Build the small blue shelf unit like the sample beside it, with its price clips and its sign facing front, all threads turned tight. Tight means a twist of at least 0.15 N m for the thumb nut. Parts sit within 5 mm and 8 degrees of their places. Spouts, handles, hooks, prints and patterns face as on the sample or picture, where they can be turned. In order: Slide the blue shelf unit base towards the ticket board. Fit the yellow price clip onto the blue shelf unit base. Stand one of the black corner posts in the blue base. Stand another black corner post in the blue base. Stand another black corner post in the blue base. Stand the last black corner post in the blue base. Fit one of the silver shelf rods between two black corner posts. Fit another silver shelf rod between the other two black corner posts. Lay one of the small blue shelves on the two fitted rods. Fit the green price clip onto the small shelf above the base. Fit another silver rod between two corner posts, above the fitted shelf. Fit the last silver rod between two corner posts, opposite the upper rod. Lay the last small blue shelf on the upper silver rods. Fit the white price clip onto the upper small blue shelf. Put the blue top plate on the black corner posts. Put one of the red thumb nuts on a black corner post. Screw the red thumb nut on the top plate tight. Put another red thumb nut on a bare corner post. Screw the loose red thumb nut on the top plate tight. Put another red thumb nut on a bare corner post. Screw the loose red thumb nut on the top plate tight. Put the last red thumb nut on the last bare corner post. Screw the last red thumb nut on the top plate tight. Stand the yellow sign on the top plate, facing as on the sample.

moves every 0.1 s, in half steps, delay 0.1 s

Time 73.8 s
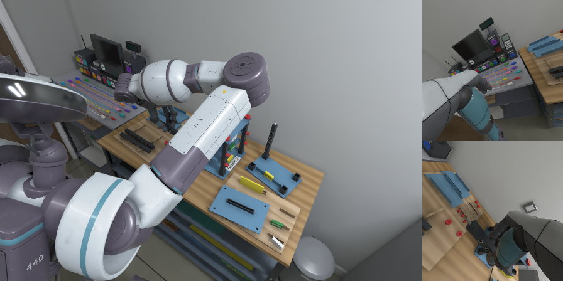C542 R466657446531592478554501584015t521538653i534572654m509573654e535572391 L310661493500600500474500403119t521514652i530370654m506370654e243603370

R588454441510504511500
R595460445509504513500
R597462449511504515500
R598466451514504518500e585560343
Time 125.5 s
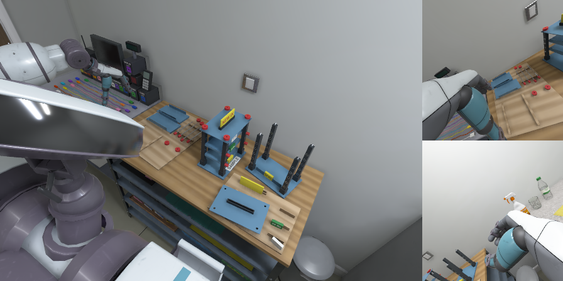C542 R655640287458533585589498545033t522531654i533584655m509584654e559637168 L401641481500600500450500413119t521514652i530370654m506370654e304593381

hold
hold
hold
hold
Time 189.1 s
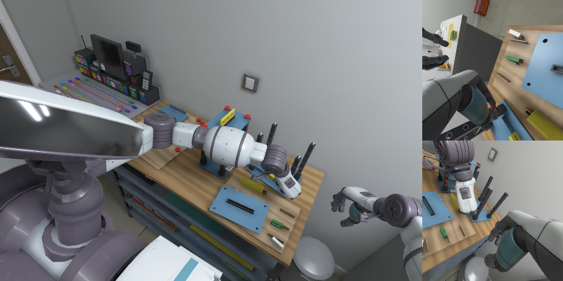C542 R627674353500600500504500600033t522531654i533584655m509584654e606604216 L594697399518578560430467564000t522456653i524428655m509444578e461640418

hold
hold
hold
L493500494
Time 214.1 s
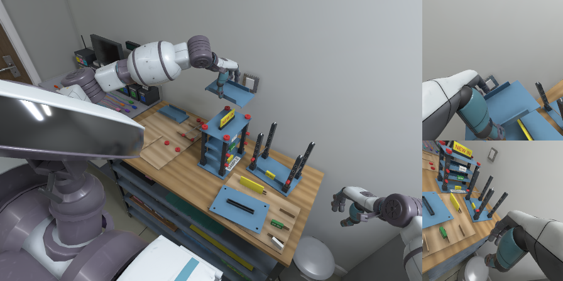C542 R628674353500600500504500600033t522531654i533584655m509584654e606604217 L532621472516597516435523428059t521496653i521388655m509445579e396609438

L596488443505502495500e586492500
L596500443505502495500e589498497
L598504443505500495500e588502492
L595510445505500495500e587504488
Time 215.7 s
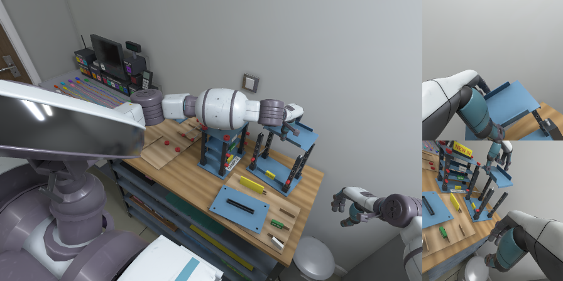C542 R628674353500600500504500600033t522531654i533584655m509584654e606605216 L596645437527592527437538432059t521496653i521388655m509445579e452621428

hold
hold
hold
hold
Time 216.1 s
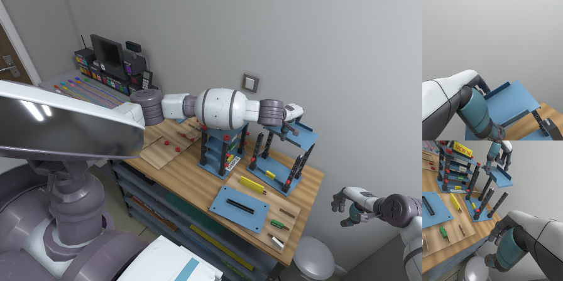C542 R628674353500600500504500600033t522531654i533584655m509584654e606604216 L596645436527592527437538432059t521496653i521388655m509445579e451621428

L498522500
L498546500498500500500
L500566500
L501566502e497532495
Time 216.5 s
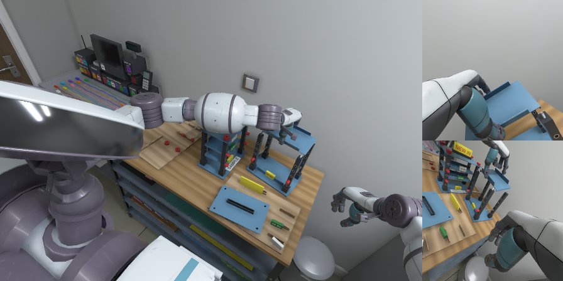C542 R627674353500600500504500600033t522531654i533584655m509584654e606604216 L595652436527593526437538432059t521496653i521388655m509445579e451624427

L502568500492500506500e506520493
L505562503484500515500e517510490
L507558506476500523500e530504485
L507556506473500526500e537500482
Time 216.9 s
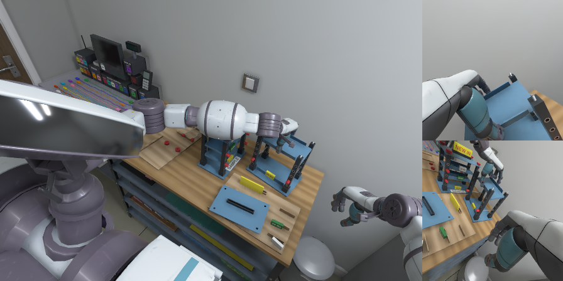C542 R627674353500600500504500600033t522531654i533584655m509584654e606604216 L596666437520596519435528429059t522496653i521388655m509445579e452629426

L508556508474500525500e538500480
L507558506476500521500e538506480
L503558503485500513500e525516483
L501554502495500505500e511522488
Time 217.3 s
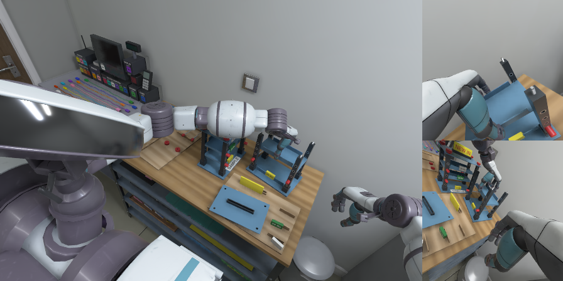C542 R628674353500600500504500600033t522531654i533584655m509584654e606604216 L597679437503600500432502427059t522496653i521388655m509445579e460630422

L502532500
hold
hold
L498498500
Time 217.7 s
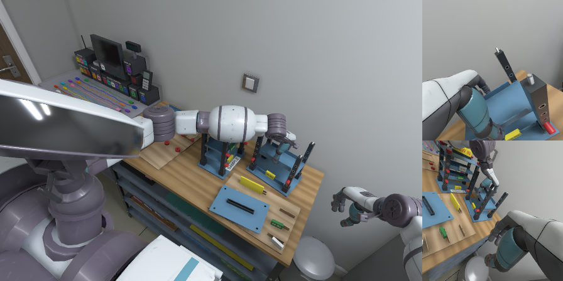C542 R628674353500600500504500600033t522531654i533584655m509584654e606604217 L597686437502600499432501427059t522496653i521388655m509445579e462633420

hold
L500508500
L500516500
L500522500
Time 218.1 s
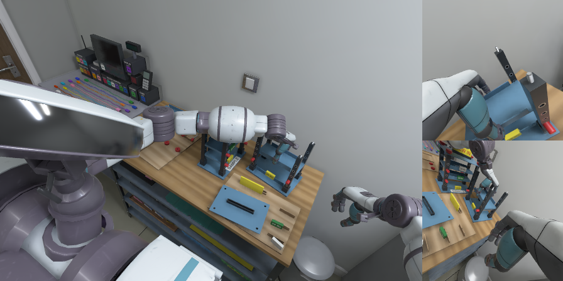C542 R628674353500600500504500600033t522531654i533584655m509584654e606604216 L597687437502600499432501427059t522496653i521388655m509445579e462634420

L500520500
L500520500
L500518500
L500512500
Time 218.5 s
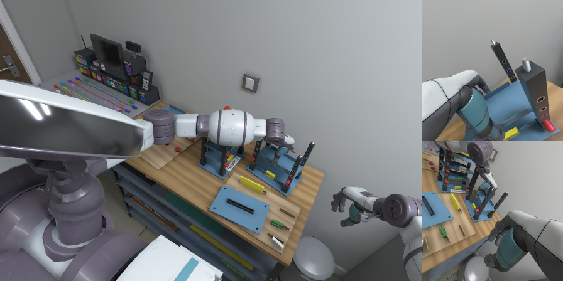C542 R628674353500600500504500600033t522531654i533584655m509584654e606604217 L597692437502600499432501427059t522496653i521388655m509445579e462636419

hold
hold
hold
Lt500490501i501509501
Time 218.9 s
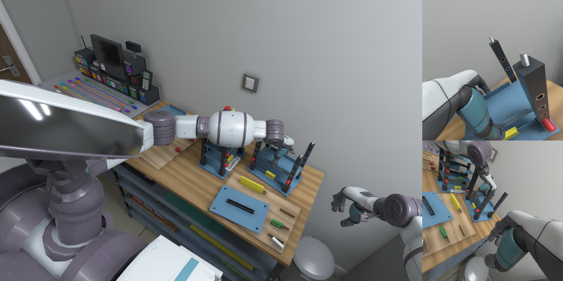C542 R628674353500600500504500600033t522531654i533584655m509584654e606604216 L597693437502600499432501427059t522496653i521388655m509445579e462637419

Lt499500500i500501500
Lt500501500i500499500
hold
Lt500501500i500499500
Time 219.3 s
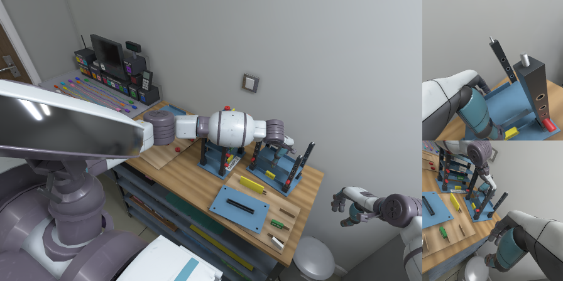C542 R628674353500600500504500600033t522531654i533584655m509584654e606604216 L597693437502600499432501427062t521498653i521386655m509445579e462637419

Li500499500
Lt500505500i500495500m500500501
Lt500508500i500492500m500501507
Li500494500m500502509
Lm500501509
Lm500500507
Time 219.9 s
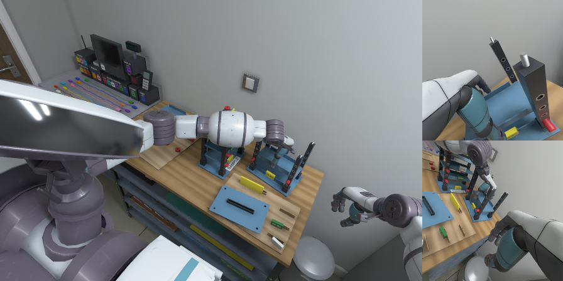C542 R628674353500600500504500600033t522531654i533584655m509584654e606604217 L597693437502600499432501427073t521505653i521378655m509446585e462637419

Lm500499505
Lt500499500
hold
Lm500500501
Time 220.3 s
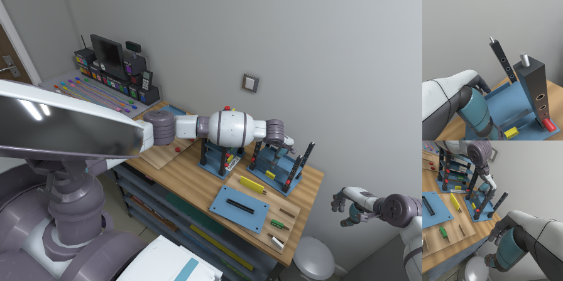C542 R628674353500600500504500600033t522531654i533584655m509584654e606604217 L597693437502600499432501427073t521506653i521378655m509446592e462637419

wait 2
Rt500499500i500503501
Rt499490502i498514503m499491495
Rt499474502i496529502m498474473
Rt500462499i492537498m499471453
Rt501468497i492529496m499483451
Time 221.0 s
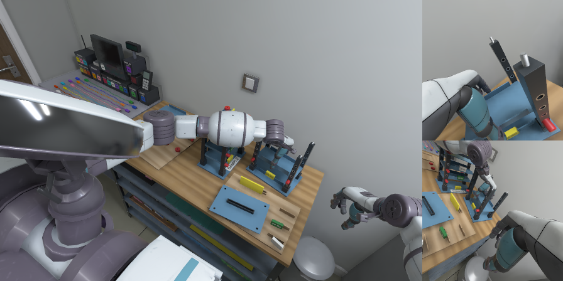C542 R628674353500600500504500600050t521515656i531605658m508566638e606604217 L597693437502600499432501427073t521505653i521378655m509446593e462637419

Rt501478496i495517496m500494470
Ri495507498m502499485
Ri497503499m501499493
Rm501500495
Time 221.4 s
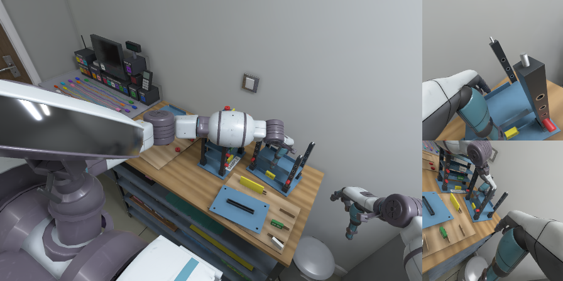C542 R628674353500600500504500600084t522487652i523629653m508554597e606604216 L597693437502600499432501427073t521505653i521378655m509446593e462637419

hold
hold
hold
R485508505500488500500t500507501i500499500 L500470500
R469516509500478500500t500510501i500496501 L498436500e501464513
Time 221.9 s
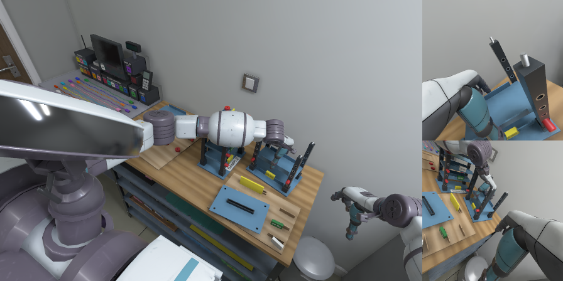C542 R627674353500600500503500600085t522487652i522629653m509554593e606604216 L597692437502600499432501427073t521505653i521378655m509446593e462637419

R458520513500470500500t500512501i500493502 L492408498500502500500e496448518
R454524514500466502500t500511500i500491501 L484402496e489450520
R451526515500464502500t500511500i500489501 L477394494500502502500e483450521
R452528513500462502500t500511500i500489500 L468394494500504502500e478450522
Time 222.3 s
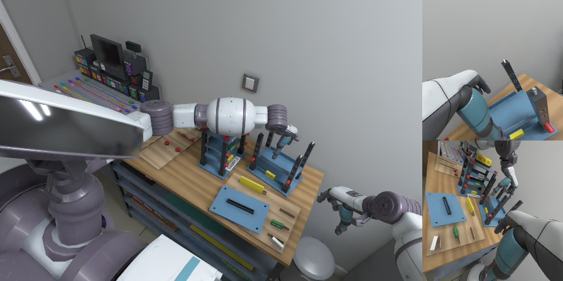C542 R618679356499600500480500598066t522501653i522620655m509554593e608603220 L595673437503600500431502427073t521505653i521378655m509446593e460628422

R452524513500462500500t500511500i500490500 L466390498e472448522
R451526515500464500500i500489500 L461394501498506501500e470450522
R449526515500464502500t500506500i500489500 L451404515498514501500e457456525
R449526515500462502500t500504500i500489500 L441412531500520502500e442460527
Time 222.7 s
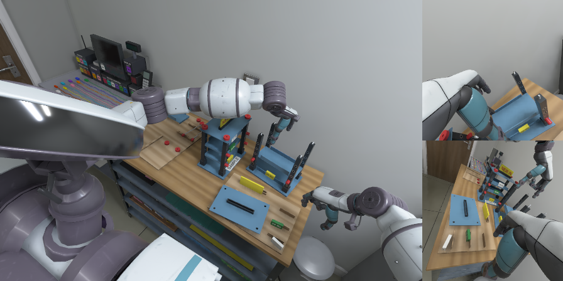C542 R608684358499600500454500589048t522513653i522607655m509554593e611603228 L587650436502600499428501430073t521505653i521378655m509446593e454618427

R451526515500462502500t500503500i500495500 L431428549500524502500e429470528
R451526515500464502500t500503500i500497500 L426442560498528501500e424482527
R451526517498464501500t500508500i501493500m500500499 L422456570498534501500e422492525
R451526515498464501500t499500500i500499500m500500499 L420466575498536500500e423496521
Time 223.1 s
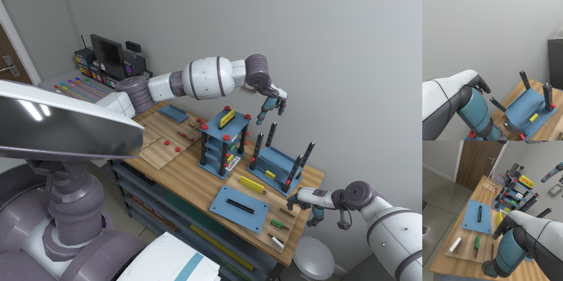C542 R597690361499600499431499573040t522516653i522599655m509554593e613602237 L572635447501600500416501445073t521505653i521378655m509446593e440611433

R451530515500464500500t500503500i500496500 L421476580500536500500
R453534516500464500500t500498500i499503500m500500501 L423484582500536502500
R460542511498470501500m500500501 L425494583498536501500
R473542508500480502500 L426502585498536501500
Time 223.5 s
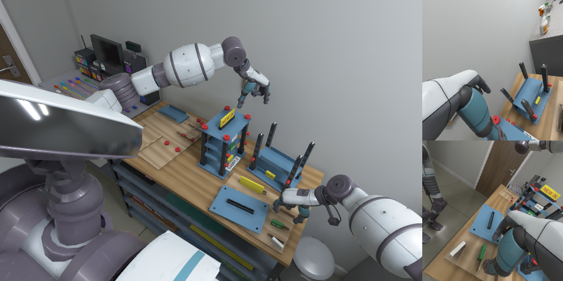C542 R586697365499600498414500552036t522519653i522596655m509554593e616603249 L555630463501600500405501470073t521505653i521378655m509446593e425611436

R486528505500490500500 L430518586500536500500
R496510501500496500500 L437532584500534500500e479512503
Re501494504 L446550580500530502500
L455564576501526502500
